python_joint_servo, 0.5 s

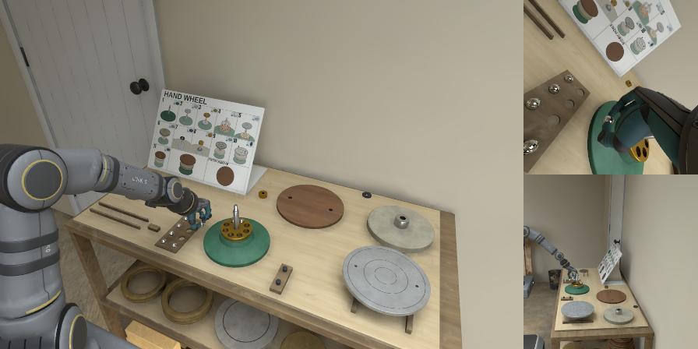R joints -34 15 -33 120 -10 10 17, 508 6 64, 0 -9 -100, 100 -9 1, 5, tips 14 26 90, 15 49 92, 6 38 53. Torso joints 450. Base. Camera -71 -422 701, 77 33 -55, 41 -91 2
arm.servo_j([-0.590, 0.265, -0.574, 2.097, -0.177, 0.181, 0.301])
arm.gripper.move(0.005)
arm.move_thumb(0.014, 0.026, 0.090)
arm.move_index(0.015, 0.049, 0.092)
arm.move_middle(0.006, 0.038, 0.053)
torso.move(0.450)
base.move(0.000, 0.000, 0.000)

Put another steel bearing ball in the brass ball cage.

arm.servo_j([0.358, 0.271, 0.224, 1.941, 0.325, 0.306, -0.786])
arm.gripper.move(0.000)
arm.move_thumb(0.015, 0.031, 0.088)
arm.move_index(0.016, 0.044, 0.089)
